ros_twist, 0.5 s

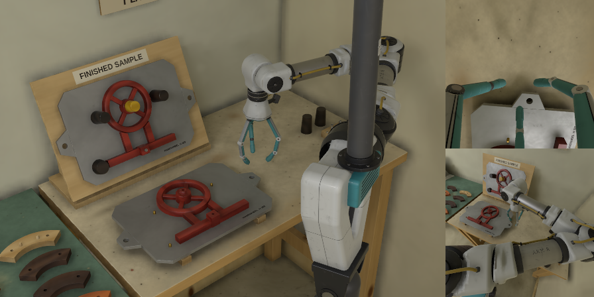R 411 -344 77, 0 2 -100, -70 72 1, 59, tips 0 -36 200, 31 18 199, -31 18 199. Base. Camera -320 1039 1141, 44 -71 -55, -86 -51 -2

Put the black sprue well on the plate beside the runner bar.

twist: {linear: {x: -0.147, y: -0.179, z: -0.010}, angular: {x: 0.00, y: 0.00, z: -0.45}}
gripper: {position: 0.059}
thumb: {thumb_x: 0.000, thumb_y: 0.000, thumb_z: 0.000}
index: {index_x: 0.000, index_y: 0.000, index_z: 0.000}
middle: {middle_x: 0.000, middle_y: 0.000, middle_z: 0.000}
cmd_vel: {linear: {x: 0.000, y: 0.000}, angular: {z: 0.000}}
